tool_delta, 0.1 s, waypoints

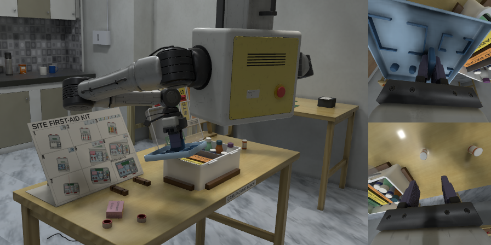R 221 410 1802, 0 100 -1, 72 0 69, 50. L -12 407 1369, 21 97 -16, 35 8 93, 12. Base. Camera 588, 1 23 97, 100 -3 0

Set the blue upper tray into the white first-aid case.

R500499500500500500500 L490556507498510512489 B500500500
